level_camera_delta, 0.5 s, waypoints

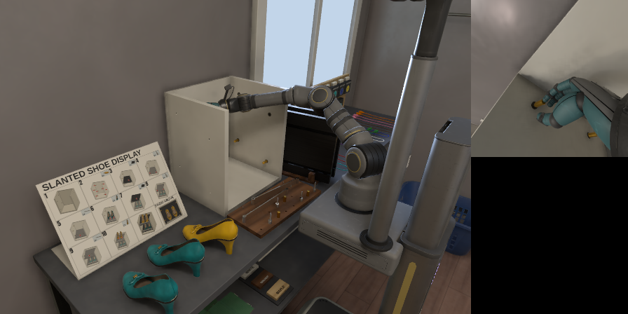R -162 425 1218, -68 1 -74, -71 26 66, 22, tips 13 22 104, 20 56 105, 5 56 105. Base. Camera 773, 1 45 89, 100 -2 0

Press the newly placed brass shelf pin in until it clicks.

R491500486500500500501t500500500i500501501m500500500 B500500499
